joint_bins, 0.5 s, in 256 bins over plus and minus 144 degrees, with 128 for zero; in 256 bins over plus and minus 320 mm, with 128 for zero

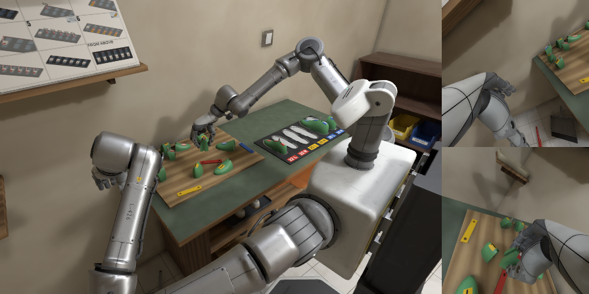R joints 118 47 -116 109 90 -23 37, 657 -4 148, 1 0 -100, 62 78 0, 28, tips 15 29 134, 25 73 135, 7 72 135, -11 47 60. L joints 28 79 9 129 78 -97 44, 520 430 249, 0 0 -100, -100 0 0, 104, tips 9 10 133, 25 -112 135, 7 -113 135, -11 -113 131. Torso joints 587. Base. Camera -75 597 761, 60 -58 -56, -70 -71 -3

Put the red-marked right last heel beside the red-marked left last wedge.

126 144 127 145 103 105 172 31 128 128 128 128 128 128 128 128 128 128 128 128 128 128 128 128 128 128 128 255 128 128 128 128 128 128 128 128 128 128 128 128 128 128 128 128
